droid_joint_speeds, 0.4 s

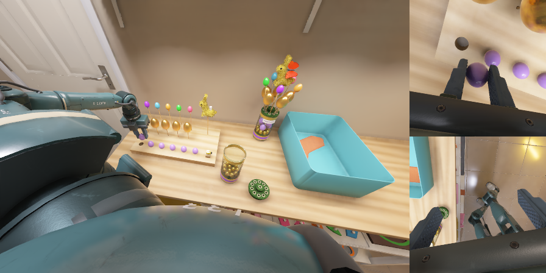R joints 153 57 -132 90 -60 105 -111, 409 -377 485, -1 0 -100, -70 -72 1, 110. L joints 94 98 -119 89 -91 65 -152, 291 599 103, 0 1 -100, 59 -81 -1, 30. Torso joints 435. Base. Head 37 46. Camera 94 49 604, 56 42 -72, 60 -80 0

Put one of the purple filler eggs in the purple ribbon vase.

[0.00, 0.00, 0.00, 0.00, 0.00, 0.00, 0.00, 0.00, 0.01, -0.01, 0.34, 0.68, -0.17, 0.38, 0.51, 0.75, 0.000, 0.000, 0.000, 0.000, 0.00, 0.00]
